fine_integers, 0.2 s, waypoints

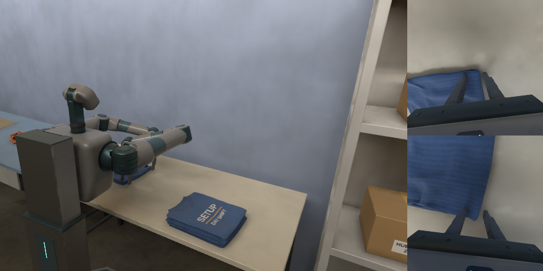R 426 56 825, 1 14 -99, -7 -99 -14, 50. L 665 40 825, 1 14 -99, -7 -99 -14, 48. Base. Camera -797 -962 1664, 88 36 -32, 40 -92 5
42622,5649,82504,-30027,1038,-33,4971,66525,4037,82465,-29967,1049,-101,4826,0,0,0

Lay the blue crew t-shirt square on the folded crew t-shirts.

42587,5605,82327,-30027,1041,-33,4971,66547,4106,81932,-29970,1155,-142,4826,7,59,1
